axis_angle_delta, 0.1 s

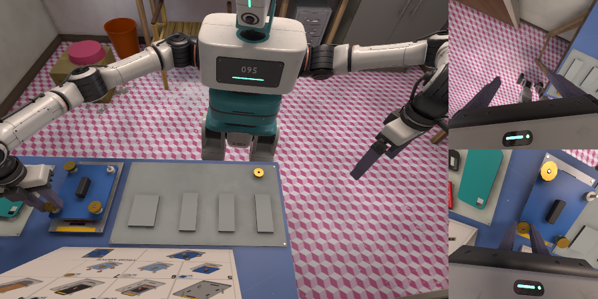R 558 -531 72, 0 0 -100, -34 94 0, 33. L 399 354 216, 0 0 -100, 58 -82 0, 128. Base. Camera 797 -23 743, -60 -4 -80, -10 99 3

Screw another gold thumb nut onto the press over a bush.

right position: 0.0 0.0 -0.1; rotation: 0.00 0.00 -1.00 16.0; gripper: 2.8
left position: 0.0 0.0 0.0
